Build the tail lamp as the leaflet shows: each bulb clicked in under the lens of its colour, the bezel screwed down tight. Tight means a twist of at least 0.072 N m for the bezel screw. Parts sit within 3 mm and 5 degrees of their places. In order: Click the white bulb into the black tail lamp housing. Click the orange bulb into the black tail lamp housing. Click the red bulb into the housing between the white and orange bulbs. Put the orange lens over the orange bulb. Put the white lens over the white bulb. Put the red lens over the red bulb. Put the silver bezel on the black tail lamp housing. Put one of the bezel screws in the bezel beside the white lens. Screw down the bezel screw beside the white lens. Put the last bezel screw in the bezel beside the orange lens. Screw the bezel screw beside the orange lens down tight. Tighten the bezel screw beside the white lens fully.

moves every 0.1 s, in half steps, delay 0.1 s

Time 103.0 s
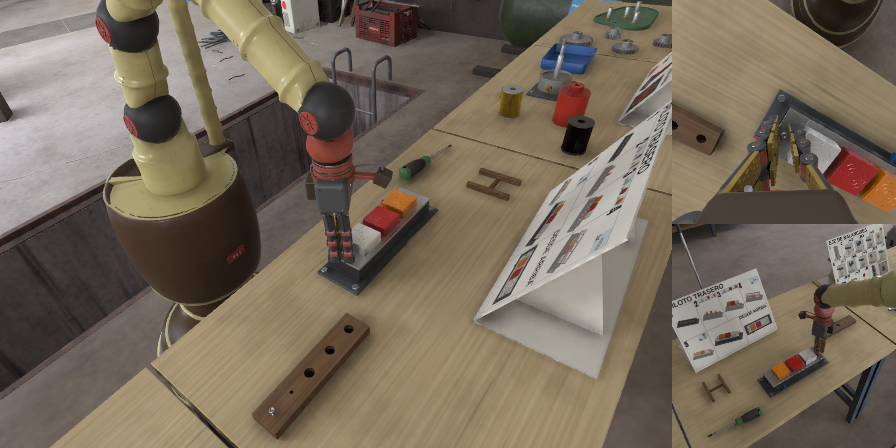C540 R493643397501600500501500600013e423520456

R500498494498386499494
R502498494500386500500
R502498494500388500500
R501498496500422500500
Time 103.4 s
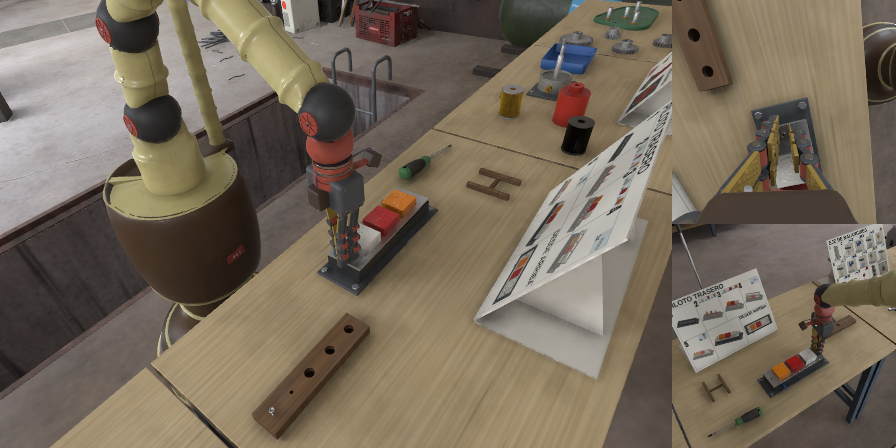C540 R494643396501600500428501569013e423521456

hold
R495498503500528500500
R493498504500580500500
R492498506500608500497
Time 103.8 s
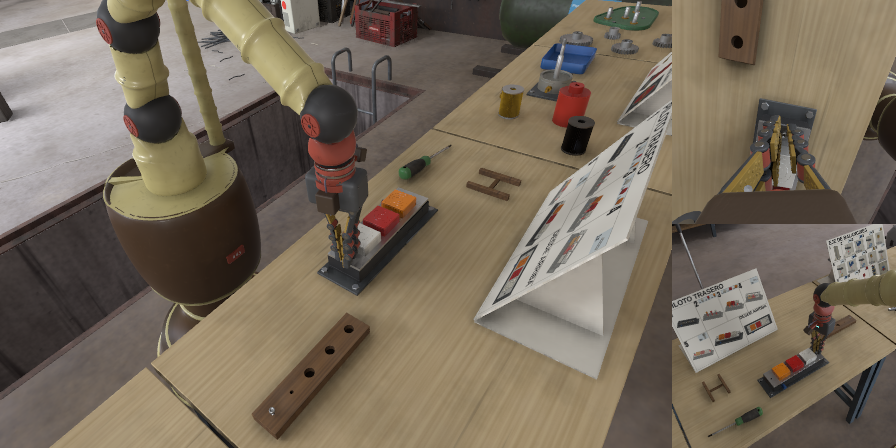C540 R494643396501600500412501548008e423521455

R492498506500614500500
R494498507502616501500
R494498507502616501504
R496498507502616499500
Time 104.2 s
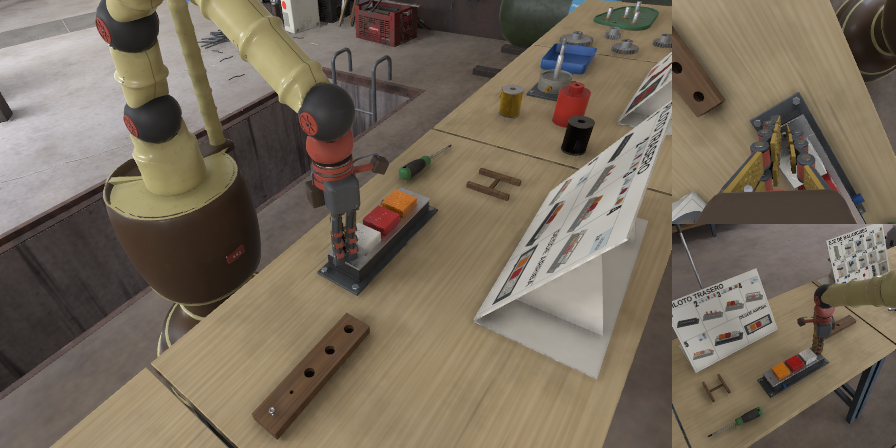C540 R493643397501600499471501596008e423520456

R498498508501612498500
R496498505500580500500
R498498501500534500500
R499498498500472500500
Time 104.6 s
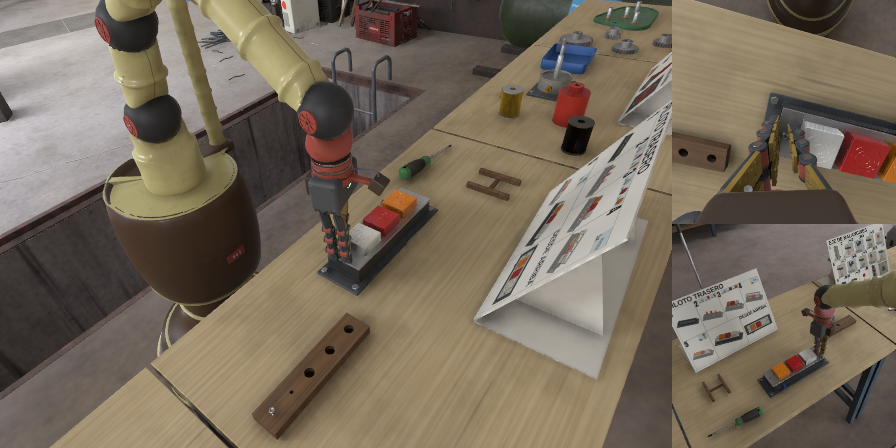C540 R493643398501600499542500591012e422520457

R499498496500420500500
R497498495500392500500
R497498495500386500500
R498498493498386499500
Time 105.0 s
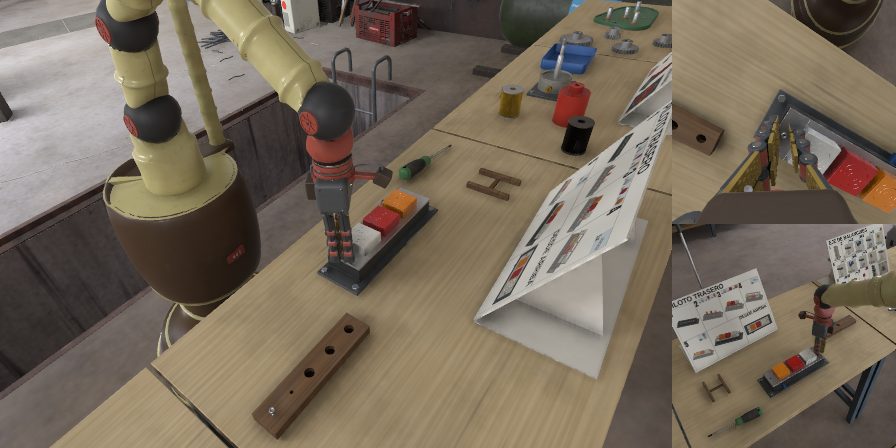C540 R493643397500600500501500600012e423520456

R500498492498386499495
R502498494498384499500
R503498497500388500500
R501498498500422500500
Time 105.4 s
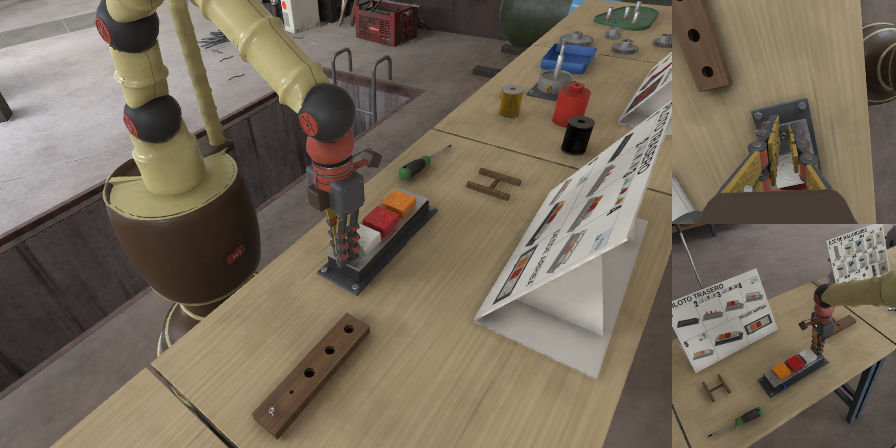C540 R494643396501600500428501569012e423521456

R498498499500468500500
R493498502500528500500
R493498504500580500497
R492498506502608501500
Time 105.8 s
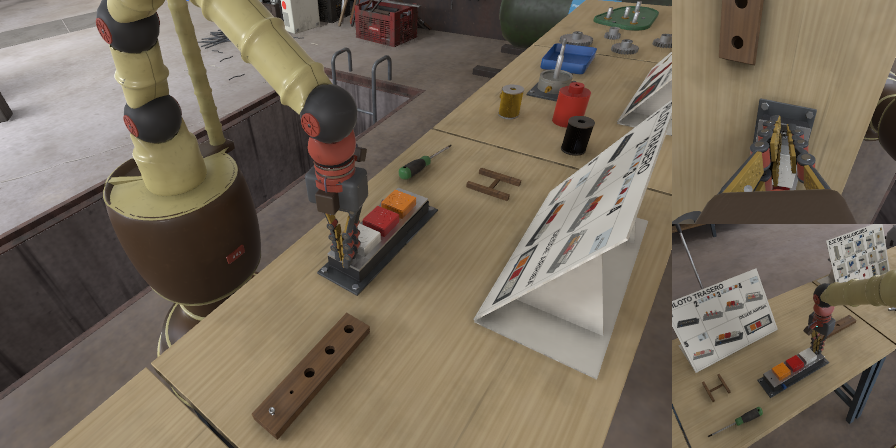C540 R494643396501600499412501548008e423521456

R492498506502616501500
R494498507502616501500
R494498507500616500505
R496498507501616498500
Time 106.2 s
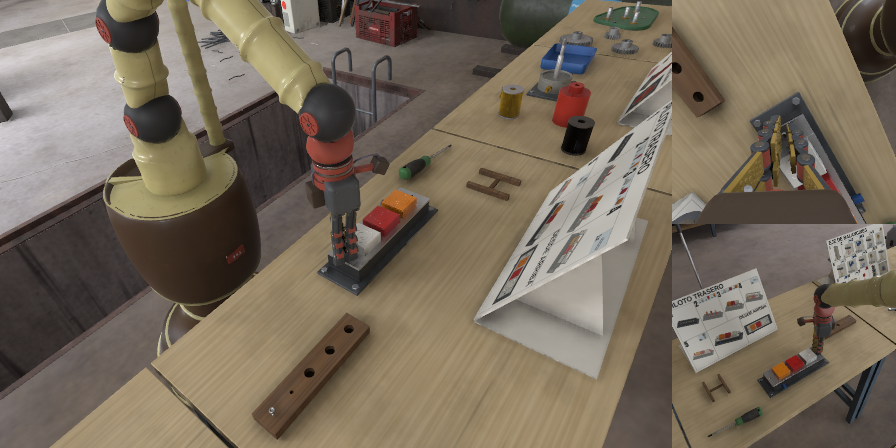C540 R493643397500600500471501596008e423521456

R498498508501614498500
R496496505502580499500
R499498502
R499498498500472500500
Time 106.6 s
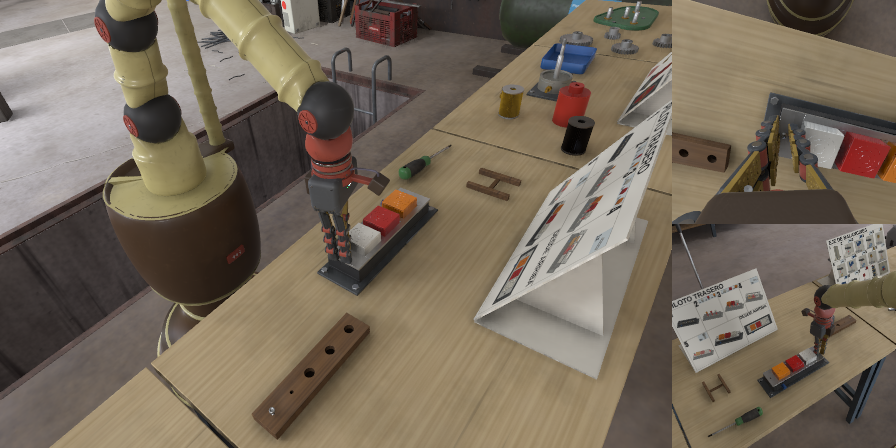C540 R493643398501600500542500591013e422520457

R497498495498420501500
R498498493498392501500
R498498493500386500500
R498498493500386500500
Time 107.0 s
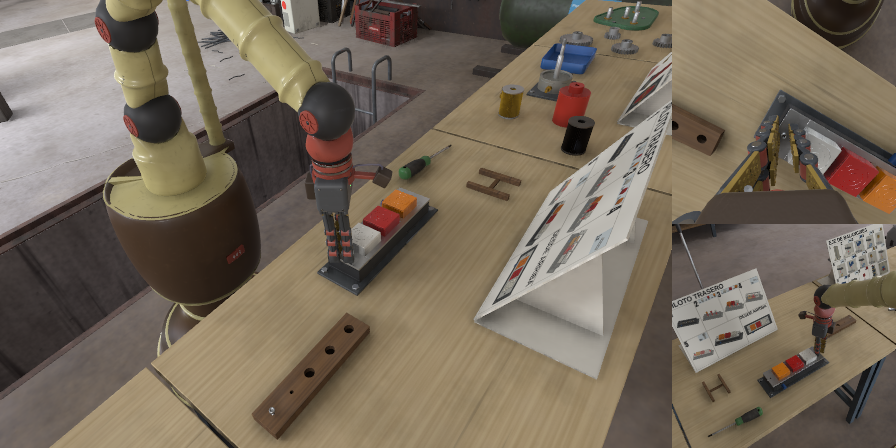C540 R493643397500600499501501600013e423520457

R500498494500384500494
R501498496498384499500
R503498497498388499500
R501498498500422500500
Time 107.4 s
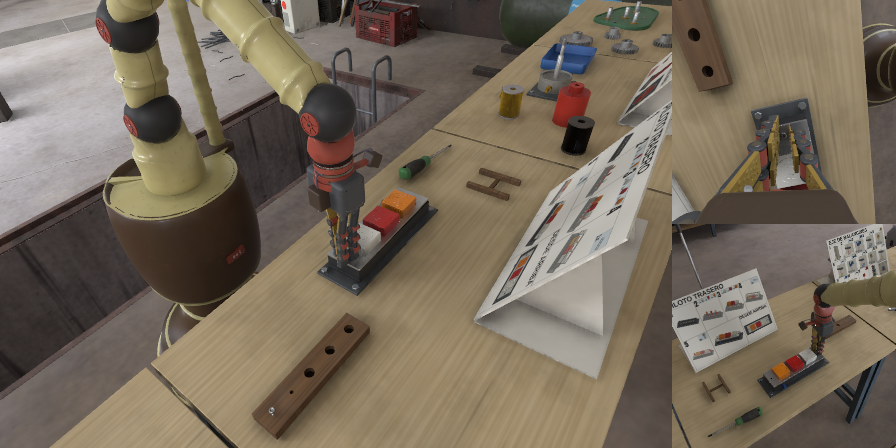C540 R494643396500600500428501569013e423521456

R498498499500468500500
R493498502500530500500
R493498504500580500497
R492498506502608501500
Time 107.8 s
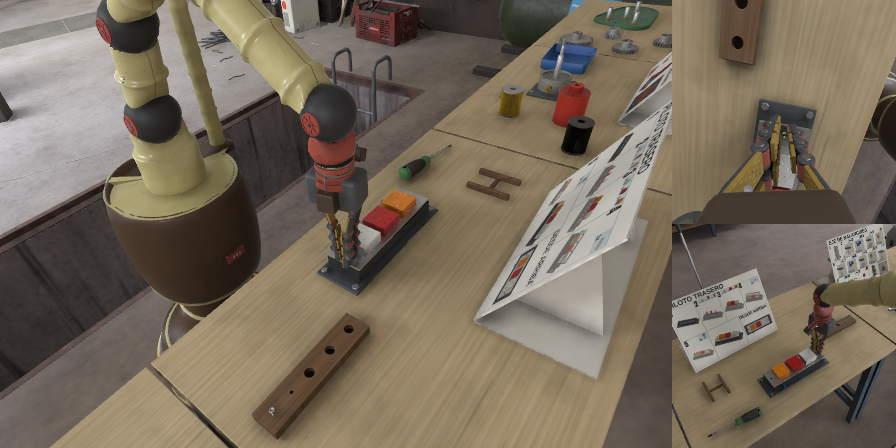C540 R494643396501600499412501548008e423521456

R492498506502616499500
R494498507502616499500
R494498507502616501505
R496498507502616501500
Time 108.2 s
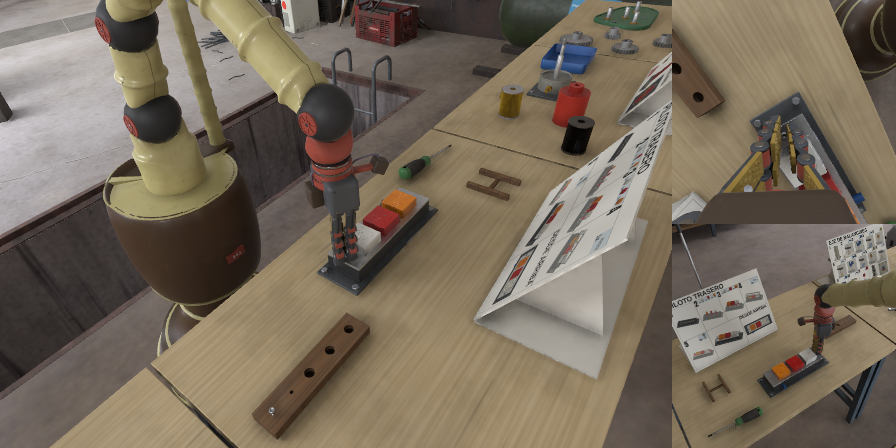C540 R493643397501600500471501596008e422521456

R498498508500612500500
R496498505500578500500
hold
R499498498500472500500
